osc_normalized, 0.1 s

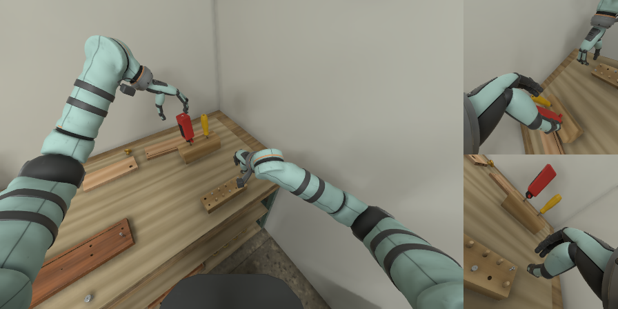R 496 -32 119, 21 7 -98, 89 41 21, 24, tips 13 22 105, 18 58 105, 4 59 105. L 576 187 297, -2 -3 -100, -55 84 -1, 61, tips 13 -2 104, 18 -76 105, 4 -76 105. Base. Head 0 42. Camera 115 1 584, 69 0 -72, 0 -100 0

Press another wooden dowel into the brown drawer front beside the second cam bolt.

[-0.036, 0.059, -0.025, -0.038, 0.086, 0.025, 0.47, 0.000, 0.006, -0.002, 0.000, 0.008, -0.001, 0.000, 0.006, -0.002, 0.000, 0.000, 0.000, 0.000, 0.000, 0.000, -0.52, 0.000, 0.000, 0.000, 0.000, 0.000, 0.000, 0.000, 0.000, 0.000, 0.000, 0.000, 0.000, 0.000, 0.000]
